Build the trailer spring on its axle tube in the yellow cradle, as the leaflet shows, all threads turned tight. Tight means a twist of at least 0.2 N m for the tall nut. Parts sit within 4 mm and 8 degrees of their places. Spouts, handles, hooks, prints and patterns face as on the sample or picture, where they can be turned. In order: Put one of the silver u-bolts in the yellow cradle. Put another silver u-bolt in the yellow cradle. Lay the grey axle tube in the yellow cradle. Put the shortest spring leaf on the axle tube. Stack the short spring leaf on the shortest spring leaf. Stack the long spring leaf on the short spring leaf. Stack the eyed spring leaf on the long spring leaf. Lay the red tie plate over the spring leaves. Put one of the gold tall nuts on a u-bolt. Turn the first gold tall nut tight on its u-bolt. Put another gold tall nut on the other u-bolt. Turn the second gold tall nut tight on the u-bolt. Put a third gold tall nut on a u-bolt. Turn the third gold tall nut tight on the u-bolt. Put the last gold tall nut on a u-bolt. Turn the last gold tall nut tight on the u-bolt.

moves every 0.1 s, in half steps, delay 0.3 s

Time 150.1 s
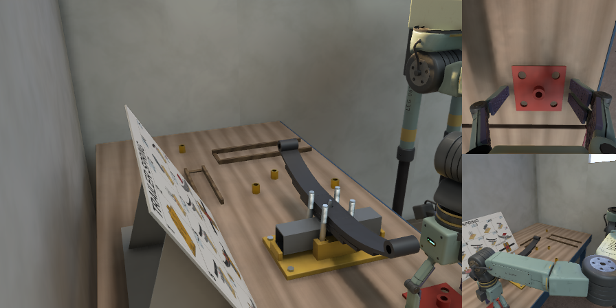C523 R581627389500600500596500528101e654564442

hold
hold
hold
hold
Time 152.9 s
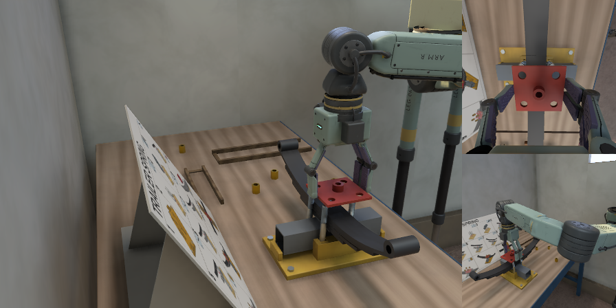C523 R545595430500600499596500528087e634544441

R500498500
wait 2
R502500501499502502500
R500504503
R502506501
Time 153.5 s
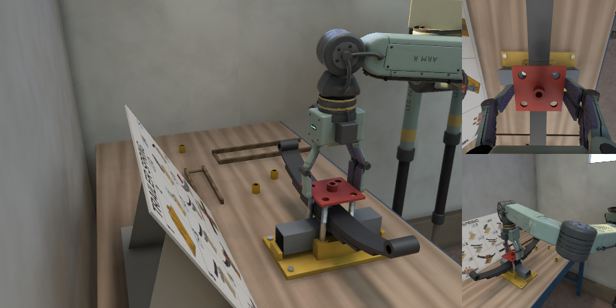C523 R544596431500600500596500528087e633544441

R500508500
R500508500
R500508500
R500508500
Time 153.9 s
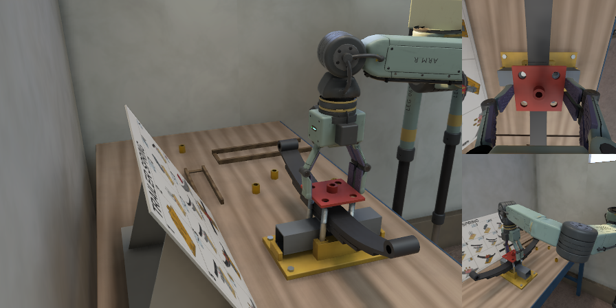C523 R544597432500600499596501527087e634545441

R500508500
R500508500
R500508500
R500510500
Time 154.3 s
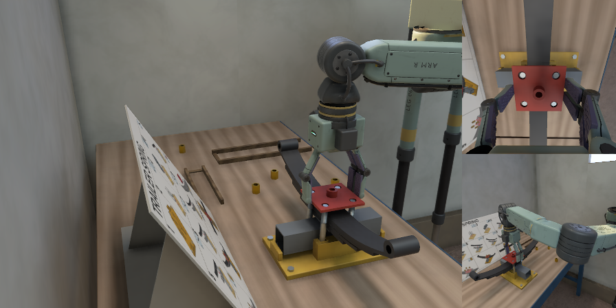C523 R544599432500600499596501527087e634546441

R500510500
R500508500
R500506500
R500504500
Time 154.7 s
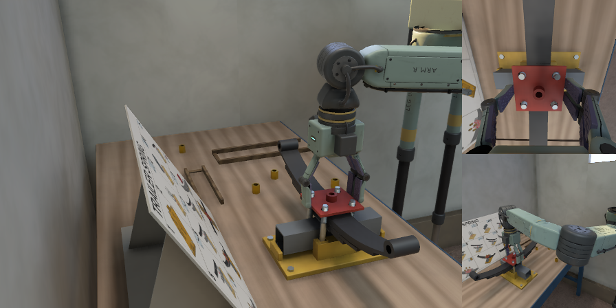C523 R544602431500600499596501527087e634547441

hold
hold
R500498500500500500500
hold
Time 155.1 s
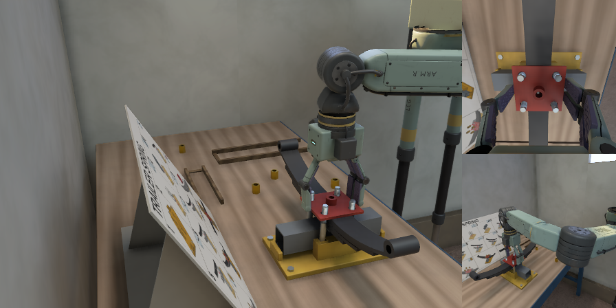C523 R544603431500600499596500527087e634548441

hold
hold
R500500500500500500513
hold
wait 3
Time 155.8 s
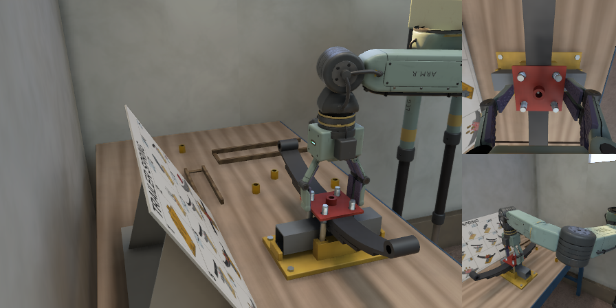C523 R544603431500600500596500527092e634548441

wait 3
R500494500
R500492500497500500500
R500494500
hold
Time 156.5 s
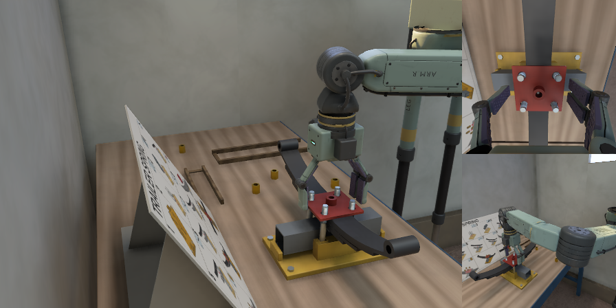C523 R544603431500600500596500527100e634548441

hold
R500498500
R500490500
R499480504
R495462522500496500500
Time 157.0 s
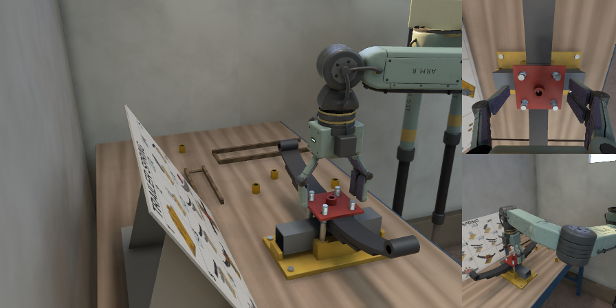C523 R544602431500600498596501527100e634547441

R490448546501488498500
R484448573501466498500
R479458592500446500460
R478466599502434501460
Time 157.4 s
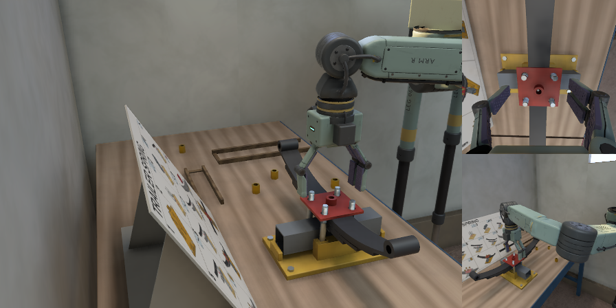C523 R543597433500600498596501528100e634544441

R480472597503430500460
R478476599503428500460e462482508
R478482599503428500460e458486507
R478488599502426501460e454490509
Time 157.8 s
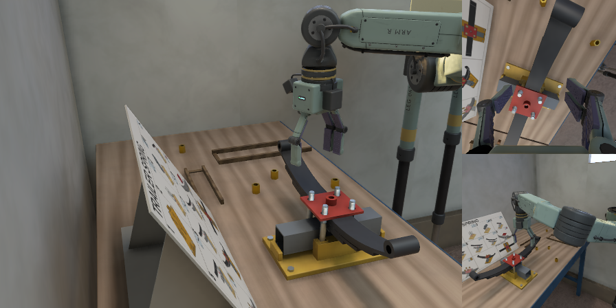C523 R539587454500600499576501565090e629535444

R477492600502426501466e447496508
R479500602503426500500e442512504
R480508597503428500500e441506509
R478520596502428501500e437512510
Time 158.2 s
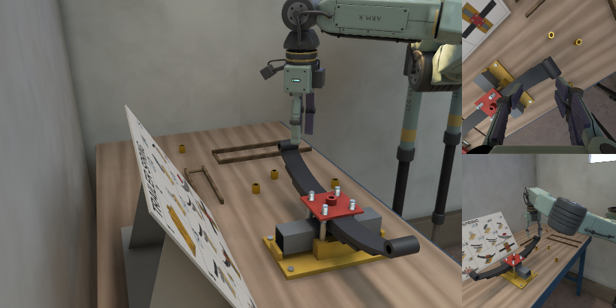C523 R534583476501600499531501595054e620531446

R479532592502428501500e437512513
R481550583502426501500e437526510
R484566573502428501500e444528511
R490580554502438501500e457524508
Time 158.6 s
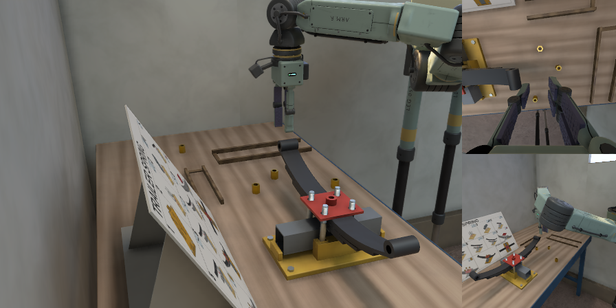C523 R529586497501600500478500598034e607532448

R494582536502452501500
R496572520502472501500
R499556507500488500500
R500534500
